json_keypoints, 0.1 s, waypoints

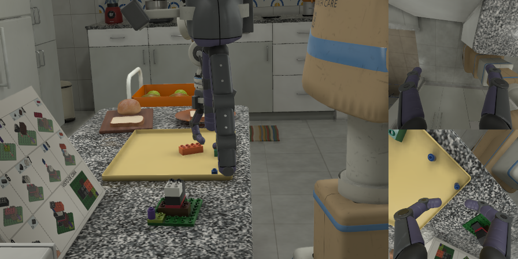R 288 -325 83, 0 0 -100, -51 86 0, 41, tips 0 -29 130, 0 29 130. L 334 424 324, 0 0 -100, 0 -100 0, 126, tips 0 75 146, 0 -74 147. Base. Camera 383 943 473, -5 -96 -26, -100 6 -4
{"right": {"points": [287.7, -324.8, 203.1, 303.7, -351.1, 83.1, 272.4, -298.5, 83.1], "thumb": [0.0, -29.2, 129.8], "index": [0.0, 28.6, 130.3]}, "left": {"points": [334.4, 424.5, 443.5, 334.0, 351.1, 323.8, 334.2, 497.2, 323.3], "thumb": [0.0, 74.5, 146.0], "index": [0.0, -74.1, 146.5]}, "base": [0.0, 0.0, 0.000]}

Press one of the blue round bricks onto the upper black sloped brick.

{"right": {"points": [268.7, -368.6, 191.6, 280.7, -397.4, 71.6, 257.3, -339.6, 71.6], "thumb": [0.0, -29.4, 129.1], "index": [0.0, 28.6, 129.9]}, "left": {"points": [334.2, 424.1, 443.7, 334.0, 350.8, 323.9, 334.1, 496.9, 323.6]}, "base": [0.0, 0.6, 0.000]}
